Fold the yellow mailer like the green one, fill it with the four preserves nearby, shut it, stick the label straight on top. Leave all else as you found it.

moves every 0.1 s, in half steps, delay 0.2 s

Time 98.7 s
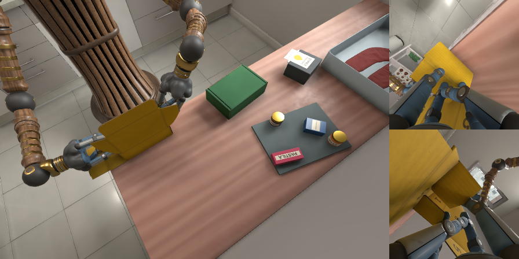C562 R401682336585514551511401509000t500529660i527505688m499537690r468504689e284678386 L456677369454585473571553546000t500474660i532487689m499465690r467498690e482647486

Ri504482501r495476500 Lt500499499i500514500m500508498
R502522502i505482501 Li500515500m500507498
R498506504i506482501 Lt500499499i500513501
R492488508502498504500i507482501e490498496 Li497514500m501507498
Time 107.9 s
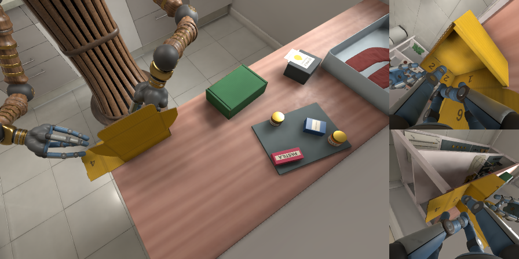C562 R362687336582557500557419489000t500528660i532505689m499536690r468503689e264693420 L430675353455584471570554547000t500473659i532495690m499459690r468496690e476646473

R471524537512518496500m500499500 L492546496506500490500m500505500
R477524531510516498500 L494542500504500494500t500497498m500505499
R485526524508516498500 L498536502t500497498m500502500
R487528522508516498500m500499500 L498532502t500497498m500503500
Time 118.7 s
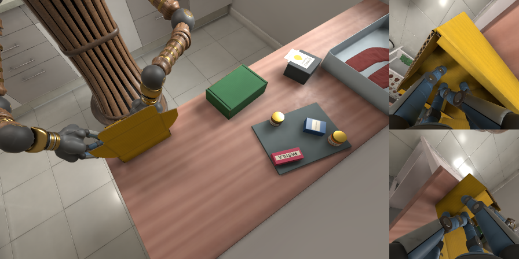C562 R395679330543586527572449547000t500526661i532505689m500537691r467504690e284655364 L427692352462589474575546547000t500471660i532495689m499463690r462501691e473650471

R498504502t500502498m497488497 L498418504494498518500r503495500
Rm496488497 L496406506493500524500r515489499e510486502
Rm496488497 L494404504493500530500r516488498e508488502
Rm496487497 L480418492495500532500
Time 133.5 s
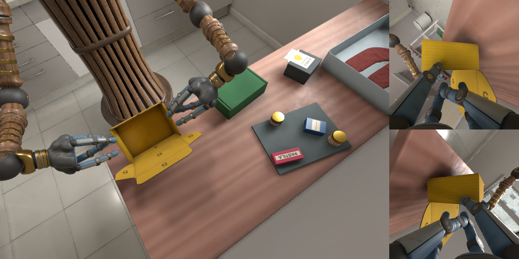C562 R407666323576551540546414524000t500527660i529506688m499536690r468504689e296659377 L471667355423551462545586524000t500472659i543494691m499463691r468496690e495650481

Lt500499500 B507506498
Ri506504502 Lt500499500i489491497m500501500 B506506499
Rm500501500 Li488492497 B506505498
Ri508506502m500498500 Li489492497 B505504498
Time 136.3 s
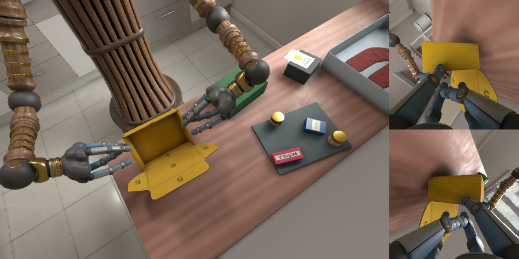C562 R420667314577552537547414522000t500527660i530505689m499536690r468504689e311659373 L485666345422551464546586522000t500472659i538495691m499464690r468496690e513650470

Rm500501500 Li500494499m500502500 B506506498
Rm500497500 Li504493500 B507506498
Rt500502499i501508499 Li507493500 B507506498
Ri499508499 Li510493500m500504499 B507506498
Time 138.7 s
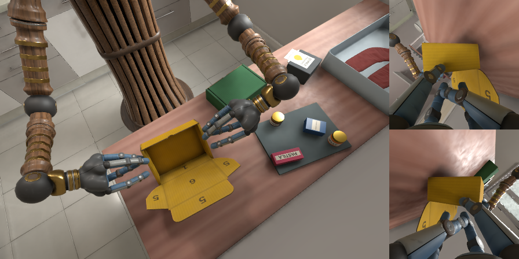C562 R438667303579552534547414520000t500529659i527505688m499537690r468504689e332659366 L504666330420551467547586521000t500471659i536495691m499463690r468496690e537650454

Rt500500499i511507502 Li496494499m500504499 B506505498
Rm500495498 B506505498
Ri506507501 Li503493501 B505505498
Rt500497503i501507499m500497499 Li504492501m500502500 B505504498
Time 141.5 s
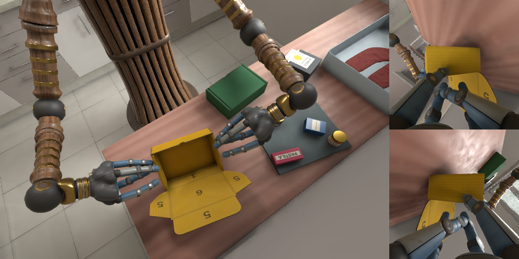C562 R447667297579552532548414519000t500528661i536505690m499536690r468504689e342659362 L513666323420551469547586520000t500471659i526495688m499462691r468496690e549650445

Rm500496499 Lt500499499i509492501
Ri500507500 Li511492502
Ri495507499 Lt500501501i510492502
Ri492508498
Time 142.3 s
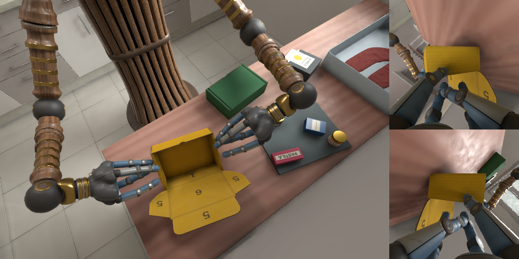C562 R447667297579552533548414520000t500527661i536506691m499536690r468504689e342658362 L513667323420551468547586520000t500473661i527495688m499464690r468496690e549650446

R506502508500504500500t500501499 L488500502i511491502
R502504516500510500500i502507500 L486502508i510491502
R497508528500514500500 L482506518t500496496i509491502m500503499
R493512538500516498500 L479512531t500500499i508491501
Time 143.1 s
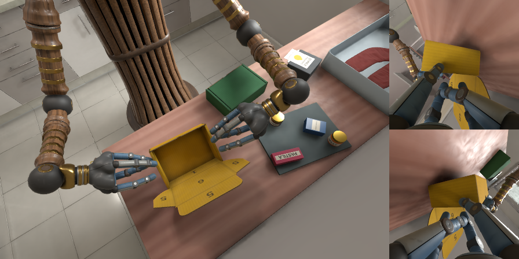C562 R443671305582552523550414514000t500527661i524505687m499535690r468504689e341669377 L510670332420551468547586519000t500472659i542494691m499464690r468496690e545657454

R501542534t500500499i513507503 L483538528i498492499e481524526
R503540526i515507503 L486536520i496492499
R504534520t500500501i515507503 L484534514r500504500
R508528514t500502499i513508502 L484532508i494493498r497506501
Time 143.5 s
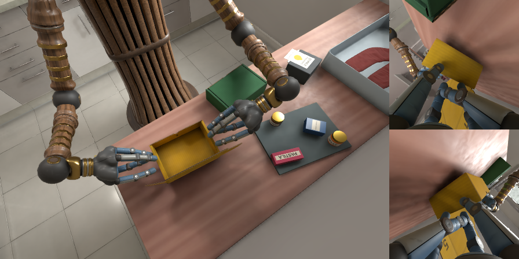C562 R440679311583552523550414514000t500526661i529505689m499535690r468504689e343675387 L508678338420551467547586519000t500472660i541493691m499463690r469489689e541662461

R510520510 L486526502i493494498r497508501
Ri508511500 L486518498i492493498r496512501
Rt500501499i506511500 L484514498i490495498r496516502
R510504506i505510500 Li489496497r495518502
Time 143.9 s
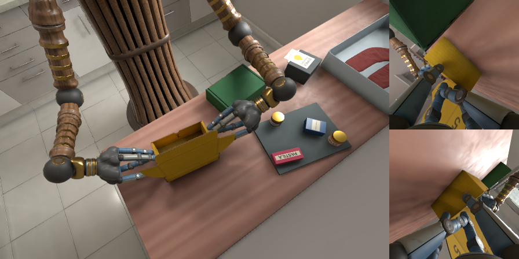C562 R440683313582552524550414514000t500527661i536504690m499535690r468504689e344676389 L508681340420550467547587518000t500472660i540492691m499463690r471482688e539664463

Ri505511500 Li489497497r496520502
R512500504500500502500t500500499m500498499 L486504496506500494500i490497497r495522502
R512492496496492508500i504510500e485480462 L492490498510498486500i492498498m500503500r496524502
R510488492494488512500t500503497i504510500 L496486498512496484500r496524502
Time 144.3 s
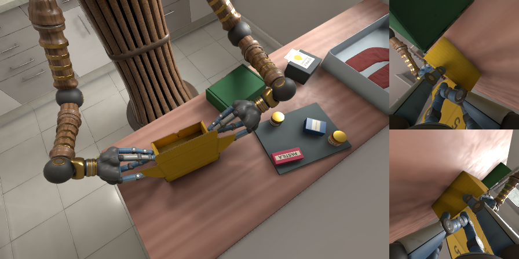C562 R440683313582553524550415515000t500527661i537505690m499535690r468504689e344675388 L508680340421551466547586518000t500472660i532493689m499463690r470484688e539664463

R508490494494486514500t500507494i503508500m500501500 L500494498510496486500m500504499r497524502
R504492498496488512500t500503498i502505500m500501501 L504506500508496490500r497523501
R502494500498494506500i501504500m500497500 L504518502i501500500r496524501
R504498502i494495500m500495499 L498522500i505504501r494525501
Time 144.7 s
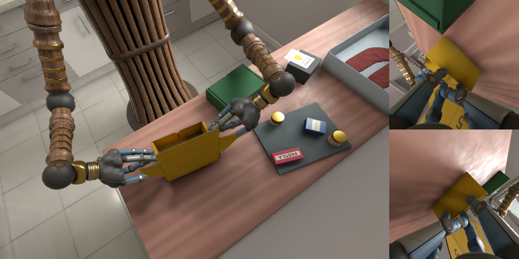C562 R441682311574560530556420523000t500529659i540513690m499536690r468504689e341670378 L508678339426559468555581522000t500472660i526491688m499463691r470490689e542662462

R510500506t500501499i492492499m500495499 L488520498i506504502m500502500r493526502
R514500502t500501499i493492499 L488520492r492528501
R516500492i492497498m500498500 L496520486i506503502r492530501
R521500475500500500500t500501499i493500498 L505520474i507503502m500505499r492531501
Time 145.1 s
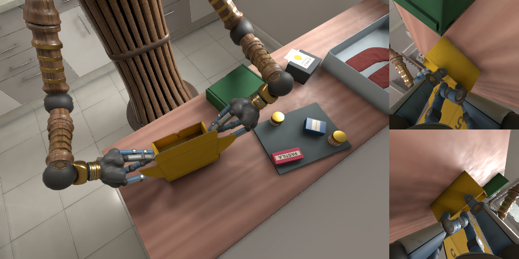C562 R442682311572562531556421525000t500528660i536504690m499536690r468504689e341668375 L508679339426559467555581522000t500472660i527493688m499463691r471487689e541663462

R531502461t500500499i494503499m500497499 L519520462508496496500i506504501m500505499r489532502
R543502453500500500500i495505499m500496499 L531520453i504505501r486533502e523468459
R551502449 L539520451506496496500m500504499r485534502e525462455
R555500451t500502498i497507499m500499500 L543520451i499505500r479536503e519464456
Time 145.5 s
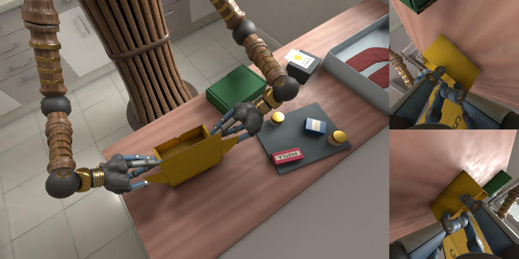C562 R446682305572562533556421525000t500528660i532500690m499536690r468504689e342665369 L511679333426559467554581523000t500472660i534493690m499463691r478488686e544660457

R555500455498502498500t500503498m500498500 L545520455504494496500t500500499r481536503e515466458
R549500463498500498500i499508499 L539520461m500503499r479541503
R537500475i500509500 L525520473i496504499r477539504
R516496482t500499501i501510500m500496499 L522518487506496494500i495504499r475540504
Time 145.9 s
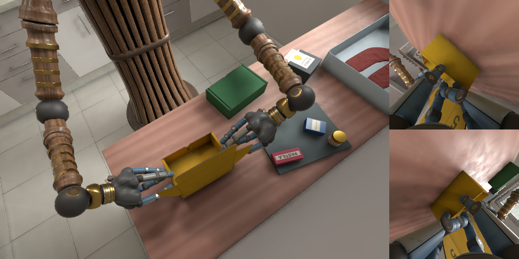C562 R458682293571562534556421526000t500528660i529501689m499537691r468504689e351654355 L523679323426558467554581523000t500473660i536495690m499464690r481489685e549650447

R490490484t500500499i501510500 L532512505t500499499i495503499m500501500r474543503
R459486479t500500499i500507499 L553504521i498499499r468544503
R433482468t500500499i501498500m500495499e470484491 L577494534506494496500i500497500r470544502
R423474470500502500500t500501499i502495501m500497499e464480489 L581472540506492492500t500498499i501497500r498489502
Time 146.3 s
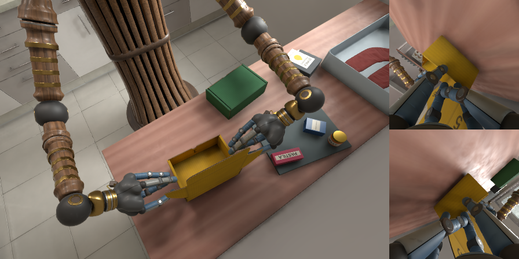C562 R456680289571562534556421526000t500527660i530511689m499536690r468504689e350652353 L531680323428560466555580525000t500473660i531498689m499464690r462521689e551648446

R424462482498504502500i502494501e462486497 L571460542512484484500r513471501
R430450494498508504500t500502499e462490503 L559456541517478478500i500499500m500503499r515471501e537470533
R434440500498508506500 L555454537517476476500t500499499r510484499e539464527
R438430504498508506500 L549452531517478476500m500502500r505493499
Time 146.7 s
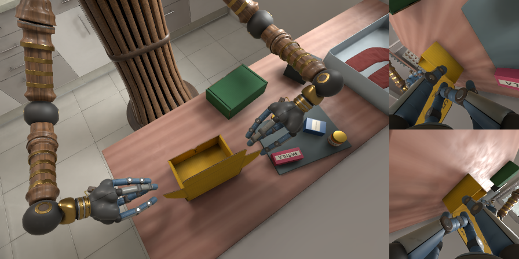C562 R442674283572562531557422525000t500527660i532506690m499535690r468504689e344650352 L546674331436568464558573535000t500472660i532495689m499464690r461508691e556646452

R444420509498508506500m500498500 L543448529517478476500
R458430511498508506500 L535444527517476478500
R480464506m500498500 L525438525517476478500m500505499
L514448520516482482500m500505499
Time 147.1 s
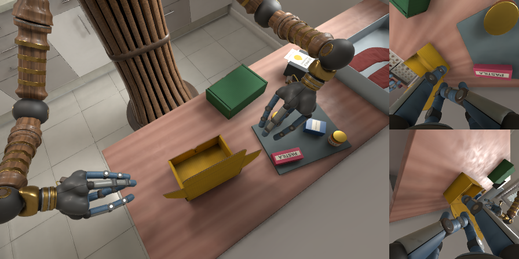C562 R428657284571567523563426522000t500528660i532505690m499536690r468504689e333648354 L558662338459584465561554558000t500472660i532495689m499463691r468497690e566636460

Rm500497499 L506474508508492490500
Rm500496499 Lt500499499
R500498502m500497499 L498500502
Rm500498500
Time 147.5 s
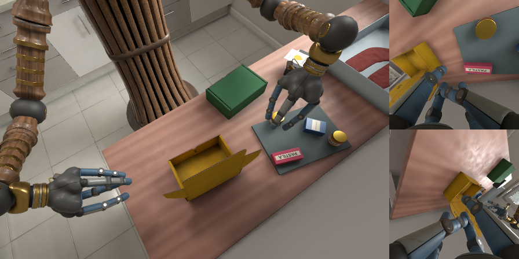C562 R427656284570567524563426522000t500528660i532505690m499536690r468504689e333648354 L560656341470590468560544567000t500472660i532495689m499464691r468497690e569631460

Lm500503499
Rm500498500
R498500504m500496499 L498498504t500500499
Lm500502499
Lm500501500
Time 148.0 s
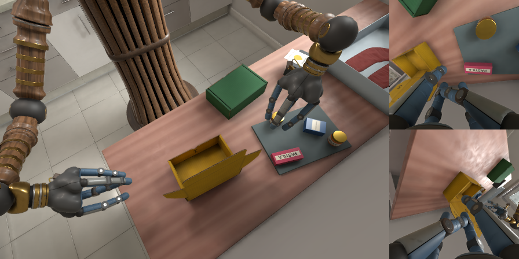C562 R427656285570567524563426522000t500528660i532505690m499537691r468504689e333648354 L560656341470590468561544566000t500472660i532495689m499464690r468497690e569631460

Lt500499499m500501500
Rm500498499 Lt500498499
Lt500499500m500501500
Lt500514511i510500501m500492501r490500501
Rm500501500 Lt500551528i535502502m501470501r465501502
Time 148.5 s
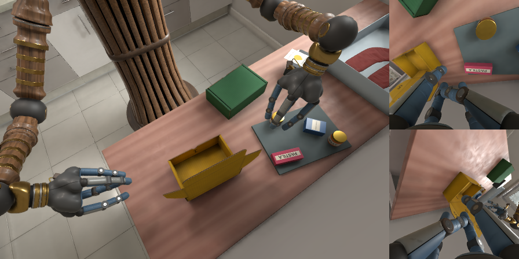C562 R427656285570567524563426522000t500528660i532505690m499536690r468504689e333648354 L560656341470590468561544566000t500472660i532495689m499463690r468497690e569631460

Rm500497500 Lt500589530i557504497m501444495r445502497
Lt500613510i564505490m501444492r436503490
Lt500589493i544503490m501453488r456503490
Rm500498500 Li528501490m500473490r471502490
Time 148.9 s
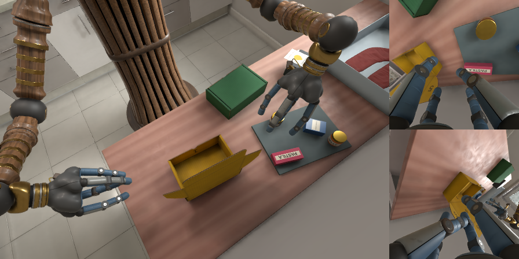C562 R427656285570567524563426522000t500528660i532505690m499536690r468504689e333648354 L560656341470590468561544566122t500558692i582499689m500417689r420498689e569631460

Rm500497500 Lt500519492
Rm500496499 Lt500505497
Rm500495499 L502498502t500497499i500500499m500500499r499500499
Rt500503497m500496499 L516502502500494498500t500490500i493500500m500507500r507500500
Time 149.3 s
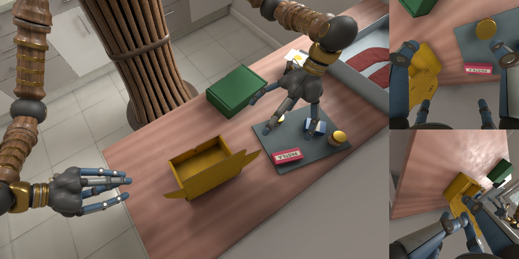C562 R427656285570567524563426522000t500528660i532505690m499537691r468504689e333648354 L560656341470590468561544566195t500609679i608500680m500392679r392500680e569631460

Rt500500499 L534506501502488496500t500485500i489500500m500512500r511500500
L542508503502484494500t500489500i489500500m500511500r510500500e508488502
Rt500500499 L544508501502484494500i490500499m500511499r510500499
Rt500501499 L542508501502484494500t500497500i490500500m500511500r510500500
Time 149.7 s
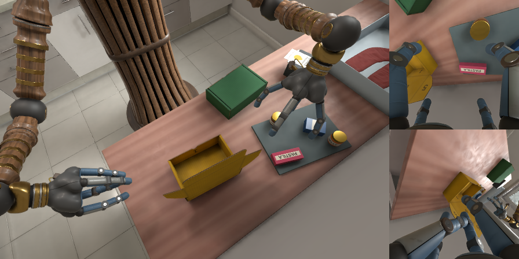C562 R427656285570567524563426522000t500527660i532505690m499536690r468504689e333648354 L567657341475591467556542571173t500595679i598500679m500402679r402500680e570630461

Rt500502499 L540508501502484494500t500497500i489500500m500511500r510500500
Rm500497499 L538508501502484492500t500495500i489500500m500512500r511500500
L538508501502484492500t500493500i489500500m500512500r511500500
Rt500501499 L538508501502486494500t500492500i489500500m500512500r510500500
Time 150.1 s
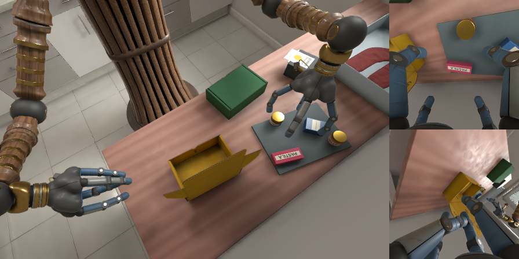C562 R427656285570567524563426522000t500527660i532505690m499536690r468504689e333648354 L576659341483592466549538579155t500590679i585500679m500415679r414500679e570629462

Rm500498500 L538506501502486494500t500492500i489500500m500512500r511500500
L536506499502484492500t500492500i489500500m500512500r511500500
Rm500498500 L534506499502484492500t500491500i488500500m500512500r511500500
Rm500496499 L532506499502484494500t500491500i488500500m500512500r512500500e504490496
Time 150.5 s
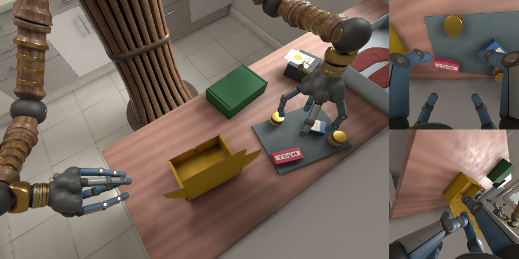C562 R427656285570567524563426522000t500527660i532505690m499537691r468504689e333648354 L585661341491594466541534584131t500581679i572500679m500430679r427500679e571628462

L532506499502484494500t500491500i488500500m500512500r512500500
L532504499502484494500t500489500i488500500m500512500r512500500
L530504499502486494500t500488500i487500500m500512500r513500500
L528504499500488494500t500488500i488500500m500505500r513500500
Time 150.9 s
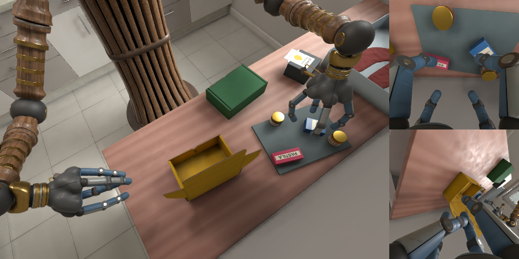C562 R427656285570567524563426522000t500527660i532505690m499536690r468504689e332648354 L593663340499595467532531590105t500569679i558500679m500444679r440500679e572627461

Rm500498499 L528504499500488494500t500488500i494500500m500505500r506500500
L528504499502490496500t500487500i496500500m500503500r505500500
Rm500499500 L526504497502490496500t500497499i495500499m500505499r505500499
Rm500501500 L526504497500490496500t500491497i483500495m500517495r518500495
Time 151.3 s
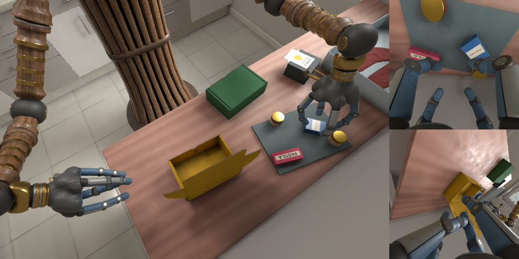C562 R427656285570567524563426522000t500528660i532505690m499535690r468504689e332648354 L600665340505595469525529592082t500553679i548500679m500451679r451500679e572626460

L526504499500492496500t500496500i500501500m500501500r501500500
Rm500498500 L526502499502492496500t500491498i491500497m500509497r509500497
Rt500502499m500500501 L524504497502492496500t500500501i509500502m500492502r492500502
L524504497500492496500t500501501m500494502
